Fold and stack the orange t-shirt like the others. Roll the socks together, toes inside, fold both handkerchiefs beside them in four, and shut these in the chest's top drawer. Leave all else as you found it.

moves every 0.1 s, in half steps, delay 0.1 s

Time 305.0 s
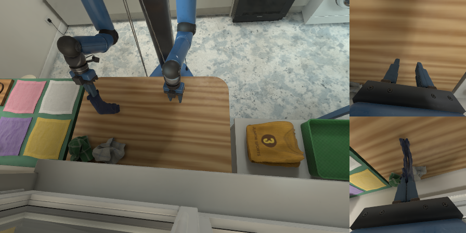C570 R384660338490591459597500476005e393656424 L481695341497599487597500475044e500657424

hold
hold
hold
hold
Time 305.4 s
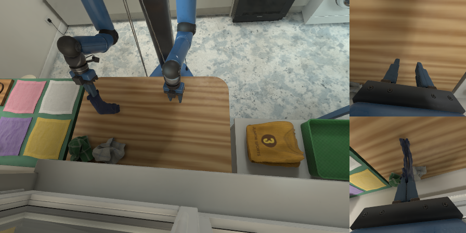C570 R384660338490591459597500476005e393656424 L481695341497599487597500475044e500657424

hold
hold
hold
hold
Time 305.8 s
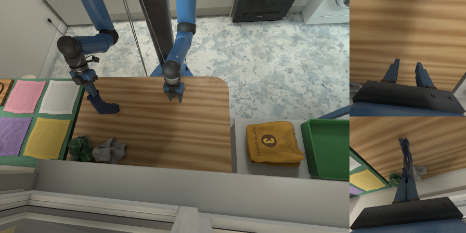C570 R384660338490591459597500476005e393656424 L481695341497599487597500475044e500657424

hold
hold
hold
hold
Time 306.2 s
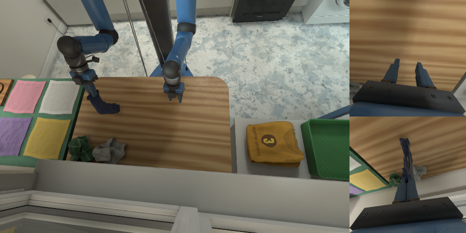C570 R384660338490591459597500476005e393656424 L481695341497599487597500475044e500657424

hold
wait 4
R504504500
R510510502
R514516502502502499500
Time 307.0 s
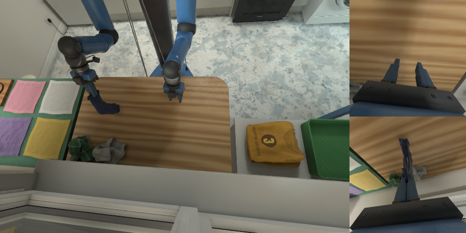C570 R385661338490591459597500476005e394656425 L481695341497599487597500475044e500657424

R519522502506506499500
R523528502508506498500
R529532499507504496500
R530536498507502496500
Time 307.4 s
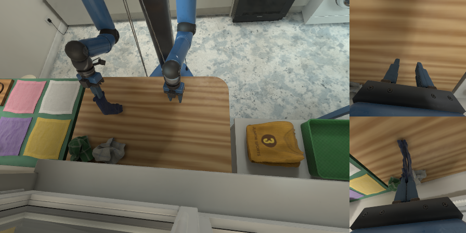C570 R389666338490593463596500473005e395656425 L481695341497599487597500475044e500657424

R534536496507498496500
R536538495508496494500
R536540495508496494500
R535540493508496494500
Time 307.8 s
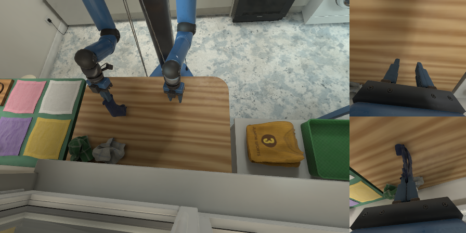C570 R397675337494595469596498474005e396656425 L481695341497599487597500475044e500657424

R537538492509496495500
R536538495509496495500
R536538495508494494500
R536538495508494494500
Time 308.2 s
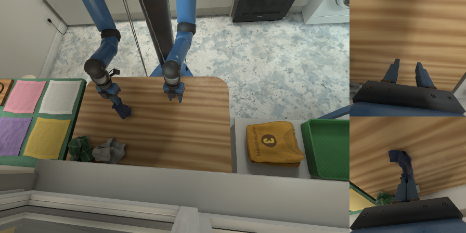C570 R405683335498597475597496477005e397656424 L481695341497599487597500475044e500657424

R536538495508496494500
R536536495508494494500
R535536498508492494500
R534534501508490494500
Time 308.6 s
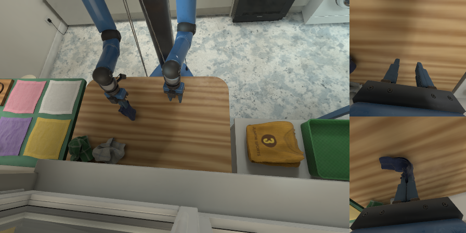C570 R412692334503598482598493480005e398655421 L481695341497599487597500475044e500657424

R533532503508486494500
R534530505510486493500
R534530505510486493500
R533530503510486493500
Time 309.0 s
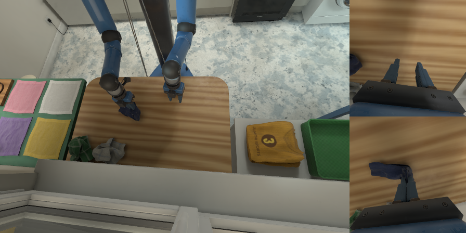C570 R420699334509599489599490489005e399654419 L481695341497599487597500475044e500657424

R532530506508486494500
R532528506507484492500
R530528505509484491500
R529524503507488492500
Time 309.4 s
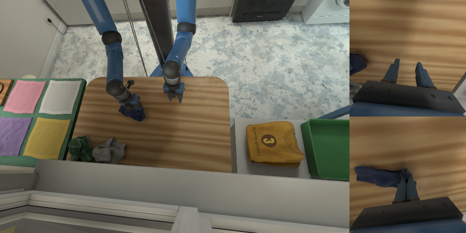C570 R427706335515599497599485499005e401653416 L481695341497599487597500475044e500657424

R526520502504492491500
R521518502502494490500
R517514502500494491500
R512508501499496494500
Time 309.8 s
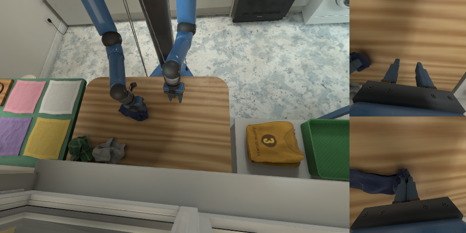C570 R432711336522598501597478504005e402652413 L481695341497599487597500475044e500657424

R509506500
hold
hold
hold
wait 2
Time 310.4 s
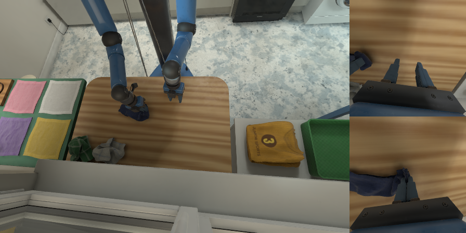C570 R434712336524597501597476506005e402652413 L481695341497599487597500475044e500657424

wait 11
R503500501501498497500
R507500501500496496500
R513498500501494493500
R518498500502492490500
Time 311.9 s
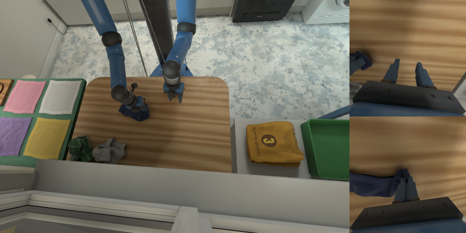C570 R435712336526597502596474507005e402652413 L481695341497599487597500475044e500657424

R520498499501490488500
R522500500502488486500
R523502502502490486500
R522502500503492487500
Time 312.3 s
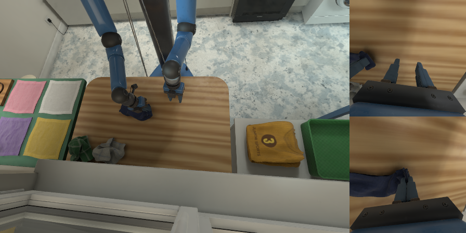C570 R439712336534594505593466514005e402651411 L481695341497599487597500475044e500657424

R521504501502494490500
R516504501500494491500
R512502501501496493500
R509500500500498496500
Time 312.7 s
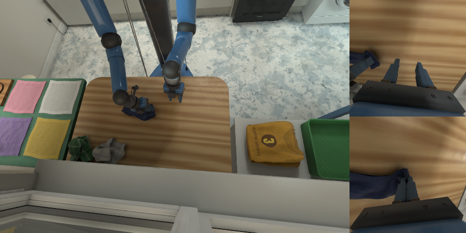C570 R444713336540591508589459518005e402651409 L481695341497599487597500475044e500657424

hold
hold
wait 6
R500500500501500497500
R500502500502500495500
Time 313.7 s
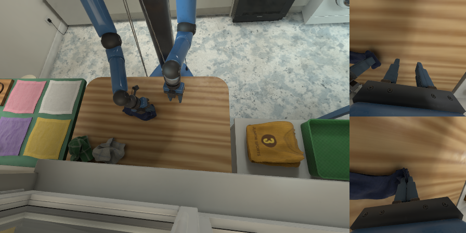C570 R444713336541591508589458518005e403651409 L481695341497599487597500475044e500657424

R500502500503500489500
R502502499502500483500
R502502499502500479500
R503502501504500478500
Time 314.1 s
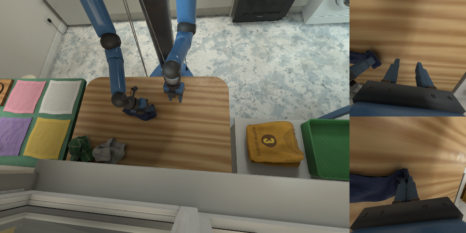C570 R445714336548587510585451517005e402650408 L481695341497599487597500475044e500657424

R502502499506502477500
R502502499505502475500
R500502500503502476500
R497504499503502476500
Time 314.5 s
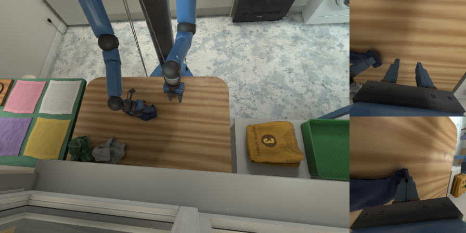C570 R445714336563577512576436514005e399649406 L481695341497599487597500475044e500657424

R497504499505502475500
R496504500504502478500
R496504500503500480500
R496502500504500482500
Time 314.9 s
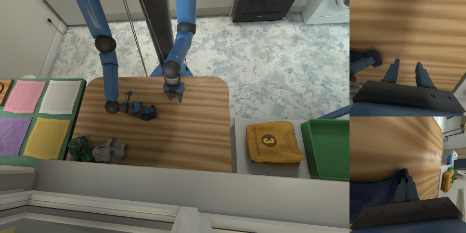C570 R444715335576564513563423511005e397648402 L481695341497599487597500475044e500657424

R497500499503500487500
R497502499501500493500
hold
hold
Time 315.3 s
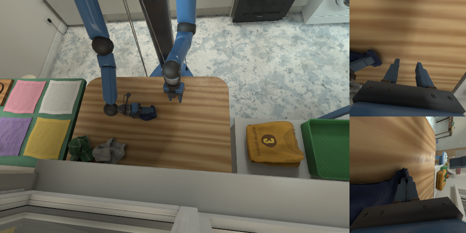C570 R444716335582556514555417510005e395646398 L481695341497599487597500475044e500657424

hold
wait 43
R498500501
R496500500
R494500501501500497500
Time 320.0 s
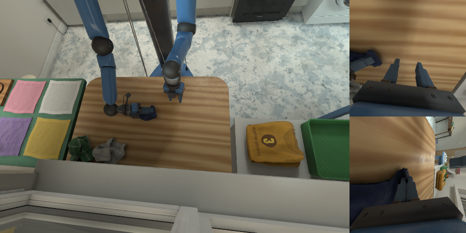C570 R443716335582556514555417510005e395645398 L481695341497599487597500475044e500657424

R493498499
R490500498501500497500
R488500499500500496500
R488500499
